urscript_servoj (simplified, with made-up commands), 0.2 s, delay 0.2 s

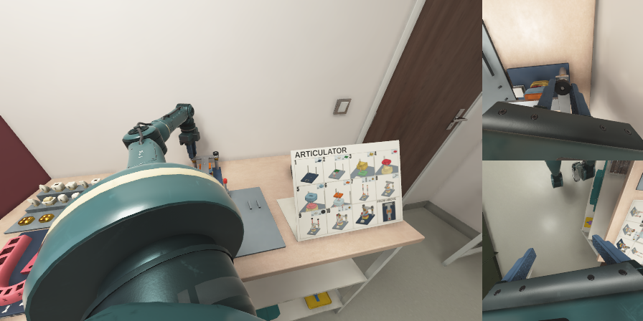R joints 137 36 -105 100 -51 98 -119, 389 -148 372, 0 0 -100, 0 100 0, 110. L joints -42 84 50 41 81 -92 -91, 213 791 118, 0 0 -100, 62 79 0, 29. Torso joints 424. Base. Head 60 32. Camera 74 77 513, 42 73 -53, 86 -50 0
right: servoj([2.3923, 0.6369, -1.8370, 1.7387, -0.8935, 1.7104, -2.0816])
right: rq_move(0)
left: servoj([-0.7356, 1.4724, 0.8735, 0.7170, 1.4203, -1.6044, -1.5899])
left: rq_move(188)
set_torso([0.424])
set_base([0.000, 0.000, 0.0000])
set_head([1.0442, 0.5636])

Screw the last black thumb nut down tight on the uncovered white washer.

right: servoj([2.3922, 0.6362, -1.8368, 1.7378, -0.8933, 1.7107, -2.0815])
left: servoj([-0.7250, 1.4712, 0.8623, 0.7168, 1.4195, -1.6025, -1.7784])
left: rq_move(206)
set_head([1.0416, 0.5641])
